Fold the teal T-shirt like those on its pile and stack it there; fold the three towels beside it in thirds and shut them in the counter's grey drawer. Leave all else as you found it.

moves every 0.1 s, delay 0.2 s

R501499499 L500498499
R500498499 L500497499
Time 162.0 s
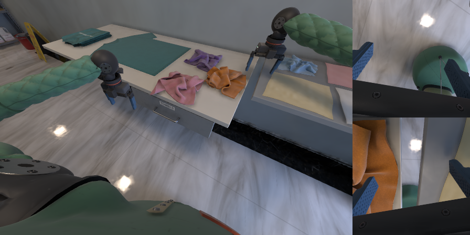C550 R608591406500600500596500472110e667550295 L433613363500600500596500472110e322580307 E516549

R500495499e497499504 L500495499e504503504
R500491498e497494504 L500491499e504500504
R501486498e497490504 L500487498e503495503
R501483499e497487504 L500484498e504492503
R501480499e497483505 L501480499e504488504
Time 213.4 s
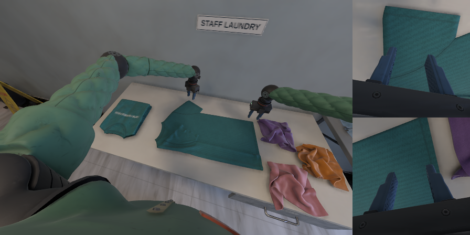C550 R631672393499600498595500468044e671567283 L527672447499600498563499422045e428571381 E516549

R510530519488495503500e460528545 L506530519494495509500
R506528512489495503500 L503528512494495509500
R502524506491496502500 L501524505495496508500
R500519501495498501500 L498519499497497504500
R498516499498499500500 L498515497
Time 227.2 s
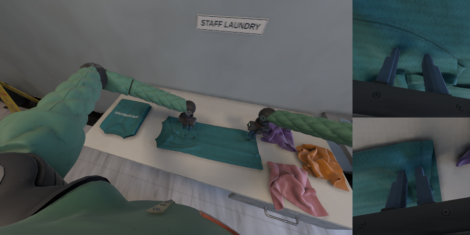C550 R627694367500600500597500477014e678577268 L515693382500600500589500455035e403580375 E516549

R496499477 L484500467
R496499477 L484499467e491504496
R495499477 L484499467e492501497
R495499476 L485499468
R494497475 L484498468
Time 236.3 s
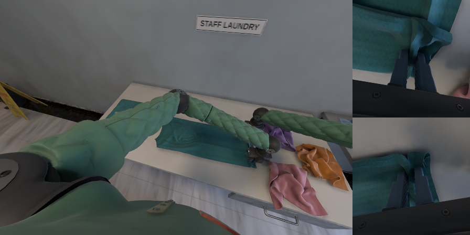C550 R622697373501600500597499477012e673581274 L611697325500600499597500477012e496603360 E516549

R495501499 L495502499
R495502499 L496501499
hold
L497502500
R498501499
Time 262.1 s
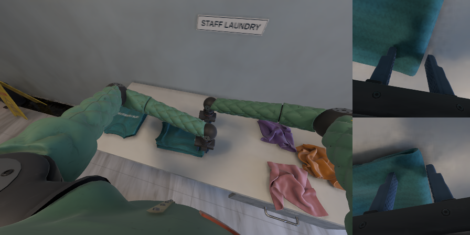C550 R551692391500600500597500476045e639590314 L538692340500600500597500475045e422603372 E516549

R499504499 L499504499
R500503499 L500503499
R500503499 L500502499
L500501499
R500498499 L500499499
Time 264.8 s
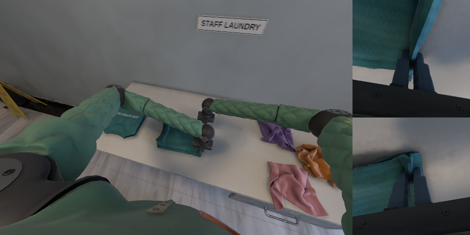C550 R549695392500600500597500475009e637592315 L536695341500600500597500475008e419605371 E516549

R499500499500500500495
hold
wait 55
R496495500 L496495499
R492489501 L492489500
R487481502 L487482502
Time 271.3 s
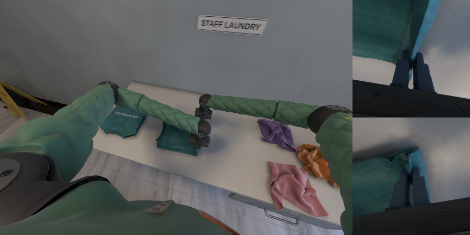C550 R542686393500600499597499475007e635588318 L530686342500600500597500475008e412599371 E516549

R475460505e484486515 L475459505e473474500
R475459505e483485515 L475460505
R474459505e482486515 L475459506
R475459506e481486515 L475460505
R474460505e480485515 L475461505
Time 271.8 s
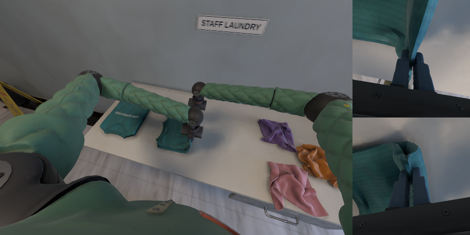C550 R530666396500600500597499475007e629579325 L517666345501600500597499475008e397585372 E516549

R475459505 L474460505
R475459505 L475460505
R476459505 L476460505
R476458505 L477458505
R478457504e480481512 L478457504
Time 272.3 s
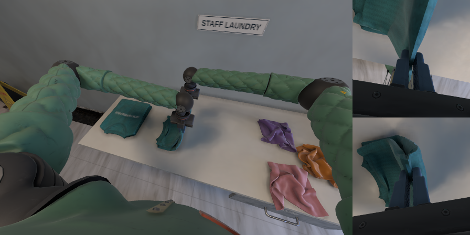C550 R517646399501600499597499475007e621570331 L504646349501600500597499475008e382573368 E516549

R480456503 L481456502e478475490
R482456502 L483456502e481476490
R483455502 L485455501e483477491
R484456501 L487456501e484481491
R485455501 L487456501e485481491
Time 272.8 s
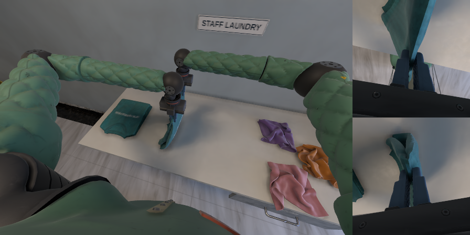C550 R506625402500600499597499476007e614559336 L493625351501600500597499475008e369561362 E516549

R487452500501501500500 L486454501500501500500
R493463495500505500500 L485463498500506501500
R501469492500510500500 L486469497500510501500
R509476488500513500500 L488476496500513500500
R514480484500515500500 L488480495500515500500
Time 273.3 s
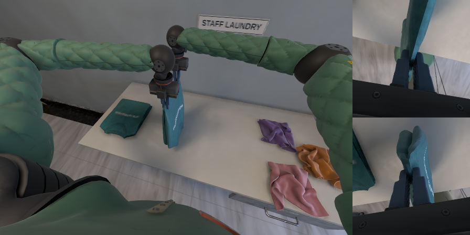C550 R499603402501600500596499473007e609548339 L486603352501600500596500472008e361549356 E516549

R516483481500516500500 L489482493500516500500
R516485479500515501500 L489485492500515501500
R517488478500515501500e516495492 L490489492500515501500
R516491478500515500500 L491491493500515500500
R514494477500516500500 L491494494500515500500
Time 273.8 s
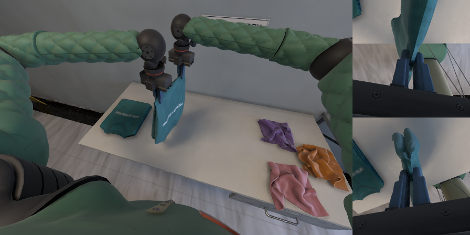C550 R505594395500600500586500449007e617543335 L479594350500600500586500448008e354546351 E516549

R513495476499516500500 L492496494500516500500e493501493
R513496475499515500500 L493497494500516500500e492499493
R514496474500515500500 L494496494500515500500
R513497472500516500500 L495496494500515501500
R512497472500516500500 L496497494500515501500
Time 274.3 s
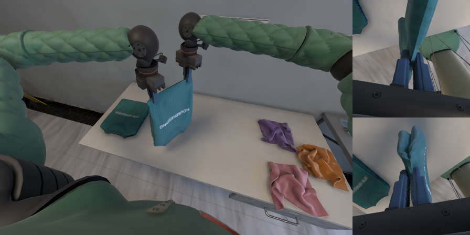C550 R512591384500600500569500428006e626541330 L474591348501600500568499427008e350545347 E516549

R511498472500515500500 L496498495500515500500
R510499472500515500500 L497499496500515500500
R509499472499515500500 L498498496500516500500
R509499471499516500500 L498498496500516500500
R508498470500516500500 L498498497501516500500
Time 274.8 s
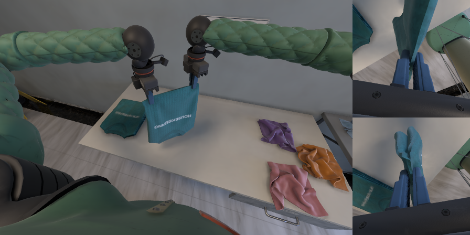C550 R517591370500600500547500412006e635540324 L471591346500600500547500412008e347546345 E516549

R508498470500516500500e512498491 L499498497501515500500
R507498471500515501500e511497491 L500498497500515500500
R506499471500515500500e509500493 L500499498500515501500
R506499471499516500500e507502494 L501499499500516501500
R504499473499515500500e507496494 L502499499500515500500
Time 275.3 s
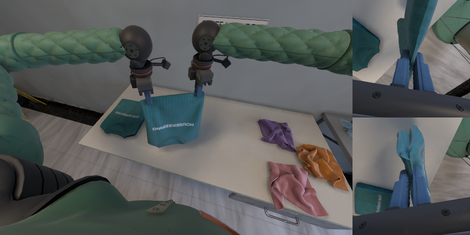C550 R521591356499600500521500402006e642538319 L470591345501600500520500402008e346546344 E516549

R502498480500511500500e503477494 L502498499500511500500
R500498486500506500500e499458493 L502498498500507500500
R501498491500504500500e495447491 L501498498500504500500
R501498491500504500500e492443489 L501498499500504500500
R499498491499503500500e486434488 L502498499500504500500
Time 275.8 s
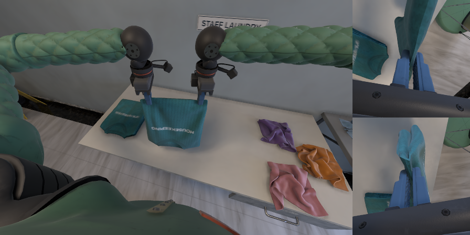C550 R522591345500600500500500400006e644529315 L470591345500600500499500400008e346547344 E516549

R498499490499503501500e476426486 L503498499500504500500
R501498492500504501500e471421481 L502499499500504500500
R506497493501506500500e469426477 L502499499501505500500
R506497489501508500500e463429476 L503498499501507500500
R504497484500510500500e454430475 L505497500500509500500
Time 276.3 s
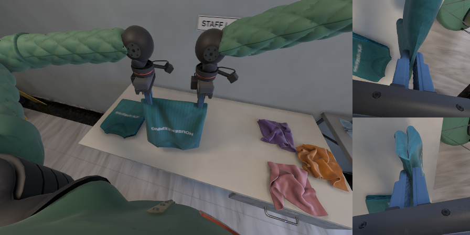C550 R522592341499600499494499400006e635492307 L471591346500600500492500400008e347547345 E516549

R502498482500510500500e446434474 L505498500500509500500
R501498483500510500500e444441475 L505499501500509500500
R501498486500509500500e453458480 L504499500500509500500
R502498489500507500500e466472487 L505498501500507500500
R503499492500504500500e481488495 L505498500500505500500
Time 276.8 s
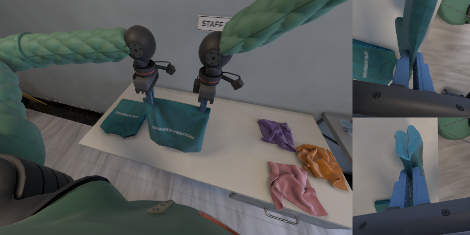C550 R523591335499600500478500402006e612456292 L473591347500600500478500403008e348547347 E516549

L504498500
R502499498500501500500
hold
hold
hold
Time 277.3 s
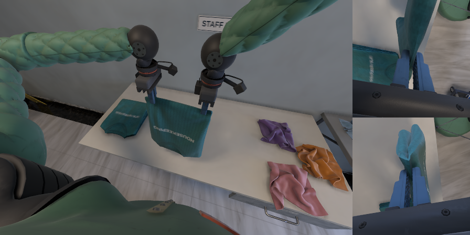C550 R524591332499600500471500404006e602447287 L474591347500600500470500405008e350547348 E516549

hold
R501498497 L501498497
R502499497 L502498497
R502499497
R501499498
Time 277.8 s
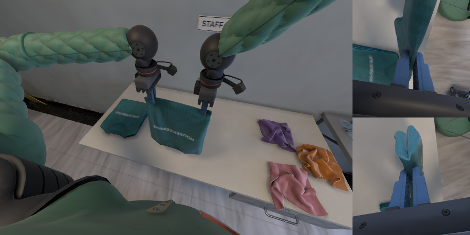C550 R524591332500600500471500404006e602446287 L474591347500600500470500405008e350547348 E516549

hold
L500498498
hold
hold
hold
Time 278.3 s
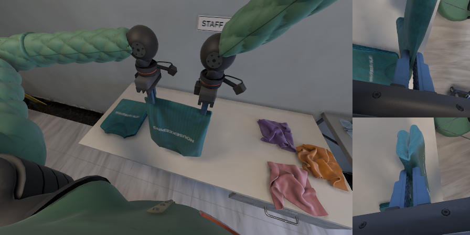C550 R524591332500600500471500404006e602446286 L474591347500600500470500405008e350547348 E516549

hold
hold
hold
hold
hold
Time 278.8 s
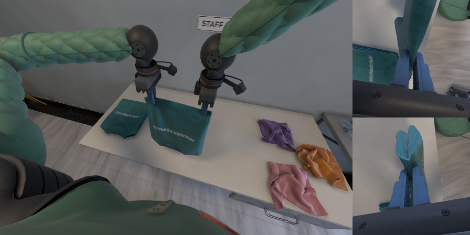C550 R524591332500600500471500404006e602446286 L474591347500600500470500405008e350547348 E516549

hold
hold
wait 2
B500502500
B500507500
B501512500
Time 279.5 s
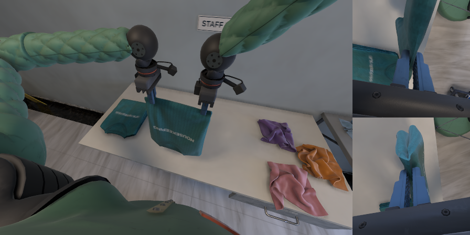C550 R524591332500600500471500404006e602446286 L474591347500600500470500405008e350547348 E516549

B501517500
B501522500
B502527499
B502532500
B502536500
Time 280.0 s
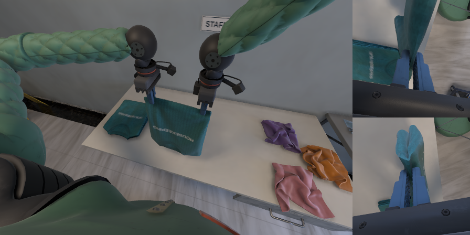C550 R523591332500600500471500404006e602446287 L473591347500600500470500404008e350547347 E516549

B502539500
B503543500
B503546500
B503550499
B503552499
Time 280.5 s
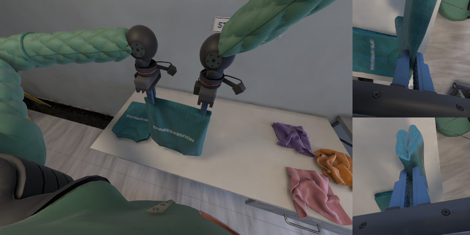C550 R524591332499600500471500404006e603446286 L474591347500600500470500405008e351547347 E516549

B503553500
B503554500
B503556500
B503555500
B503555500
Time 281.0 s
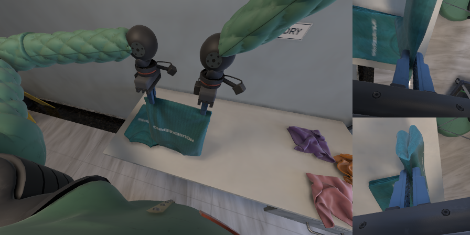C550 R524591332500600500471500404006e604446286 L474591347500600500470500405008e352547347 E516549

B503554499
B503553499
B503551500
B503549500
B503546500
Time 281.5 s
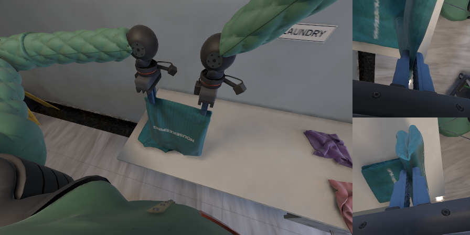C550 R524591332500600500471500404006e605446285 L474591347500600500470500405008e353547347 E516549

B503543500
B503539500
B502534500
B502531500
B501527500
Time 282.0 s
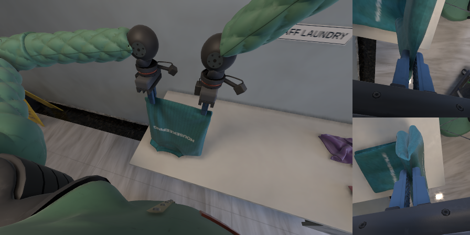C550 R525591332500600500471500404006e605446285 L475591347500600500470500405008e353547347 E516549

B501522500
B501516500
B501511500
B500506500
hold
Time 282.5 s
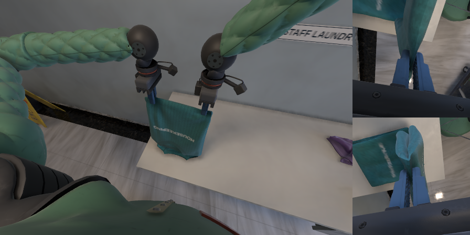C550 R525591332500600500471500404006e604446286 L475591347500600500470500405008e352547348 E516549

hold
hold
hold
hold
hold
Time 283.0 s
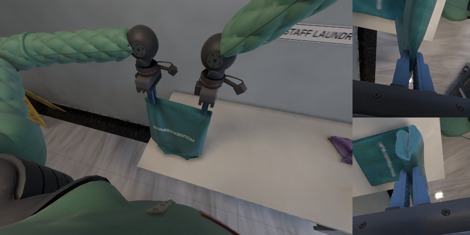C550 R524591332499600500471500404006e602446286 L474591347500600500470500405008e350547348 E516549

hold
hold
hold
hold
hold
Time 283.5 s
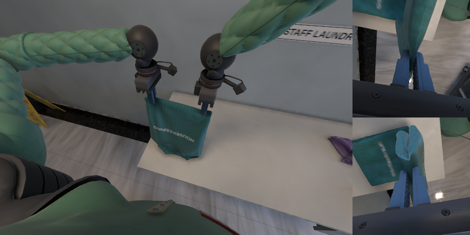C550 R524591332500600500471500404006e602446286 L474591347500600500470500405008e350547348 E516549

hold
hold
hold
hold
hold
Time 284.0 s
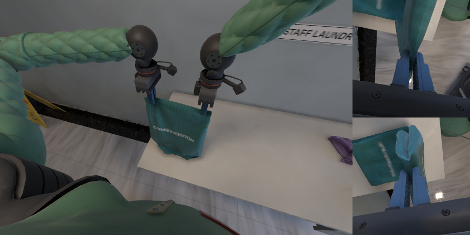C550 R524591332500600500471500404006e602446287 L474591347500600500470500405008e350547348 E516549

R501501494499500501500 L501501494499500501500
R501504490497500501500 L500504489497500501500
R500509487494500502500 L500509486494499502500
R500513487492499502500 L500513485492499502500
R501520490490499503500 L501520488490499503500
R502524494490499503500 L501525492490499503500
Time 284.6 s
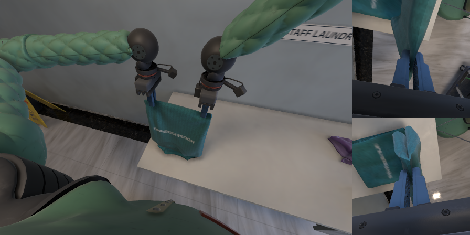C550 R524593329498600496471495404006e604449289 L474593344499600495471495404008e350548349 E516549

R504528501490499503500 L503528500491499503500
R505528509492499503500 L504527506492499503500
R506524516493499503500 L506523515493499502500e511510508
R508518523494500502500e512535525 L507517522493500502500e512508509
R509512526494500502500e510531522 L508511526494500502500
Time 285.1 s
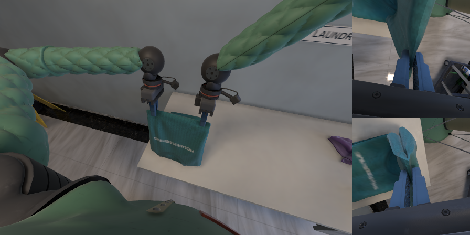C550 R525606329494598479474478406006e612465302 L474606342494598479473478406008e353555351 E516549

R509510527495500502500e509530522 L509510527495500502500
R508513526494500502500 L509513527495500502500
R508513527494500502500 L509513527494500502500
R508516526494500502500 L508516526494500502500
R508518525494500502500 L508518524494500502500
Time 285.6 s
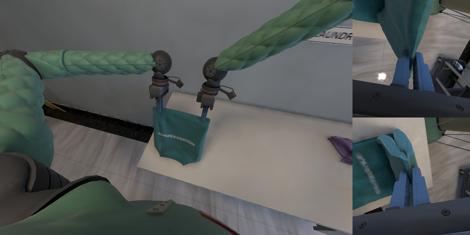C550 R528614342490594469475467409006e618479311 L478614356491594468475467409008e359559355 E516549

R508520523494500502500e512550521 L508519523494500502500
R507520523493500502500e513554521 L507520523494500502500
R507520522493500502500e510553519 L507520522494500502500
R507520521494500502500e509555518 L507520521494500502500
R507522521494500502500e506554517 L507521521494500502500
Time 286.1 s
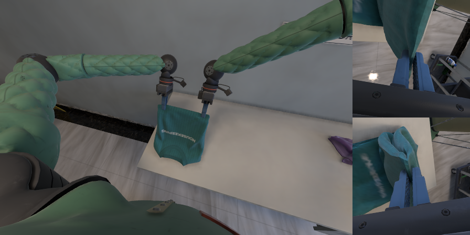C550 R532624355487590457477455413006e624499319 L482624369487590457476455414008e367564360 E516549

R507522521494500502500e500547516 L507521521494500502500
R506522520494500502500e499551515 L507522521494500502500
R506523521494500502500e499555514 L506522521494500502500
R507523520493500502500 L506522520494500502500
R507523520493500502500 L507522520494500502500e528514511
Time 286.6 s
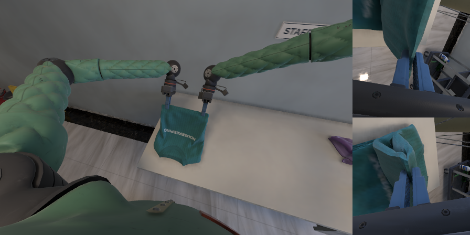C550 R535636367484584447479445419006e627522326 L485636380484583447478445420008e376570365 E516549

R506523519494500502500e489549513 L507523520494500502500e530514511
R506524519494500502500e490554511 L506523519494500502500e531515511
R507525518494500502500e485550511 L506524518494500502500e532518510
R506523518494500502500 L507523518494500502500e533518509
R505524518494500502500 L505524518494500502500e535518509
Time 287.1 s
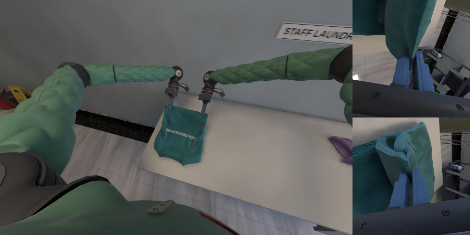C550 R538649378481576438481435427006e625544330 L488649391482576437480435427008e388577369 E516549

R505526517493500501500 L505526517493500502500e539512511
R506526517493500501500 L505525517493500502500e542506512
R505525516494500502500 L506524517494500502500e543510510
R505525514494500502500 L505524515495500502500e541516507
R505523512494500502500 L505523512495500502500e541514506
